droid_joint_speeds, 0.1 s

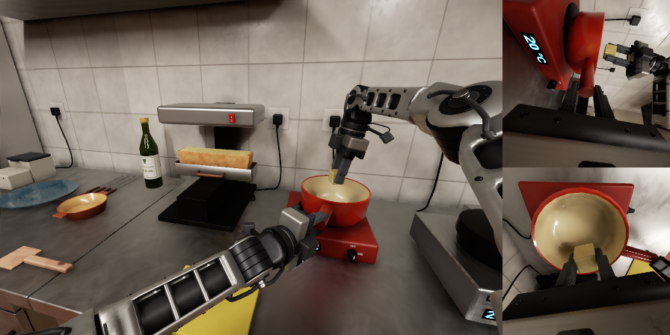R joints -51 132 22 38 -36 89 -85, 494 -544 1086, 10 16 -98, -86 52 -1, 33. L joints 71 -21 -88 61 -144 8 -62, 406 -389 1038, 21 -97 -13, -8 -14 99, 27. Torso joints 408. Camera 120 -47 1322, 81 -48 -34, -51 -86 0

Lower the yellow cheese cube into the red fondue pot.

[-0.15, -0.10, 0.00, 0.21, 0.01, -0.32, 0.01, 0.73, 0.00, 0.01, 0.00, 0.01, 0.00, 0.00, 0.00, 0.81, 0.000]
